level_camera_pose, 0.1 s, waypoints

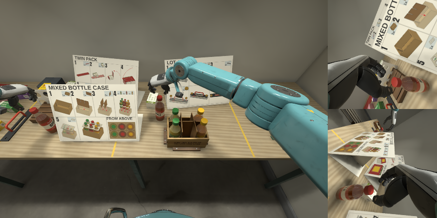R -21 435 515, 3 93 36, -96 -7 27, 40, tips 15 19 124, 24 75 125, 6 75 126. L -621 433 429, -33 93 14, -23 7 -97, 42, tips 15 -18 124, 24 -75 125, 7 -76 125. Base. Head 0 48. Camera 648, 0 74 67, 100 0 0
R495609379503593536404493527040t500500500i500500500m500500500 L345608357467593514477507403042t500500500i500500500m500500500 B500500500 E500500

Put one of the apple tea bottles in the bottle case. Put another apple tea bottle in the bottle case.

R494619379504593536404493528041m500501500 L344619358466593515476507403041i501500500m500500499 E495501
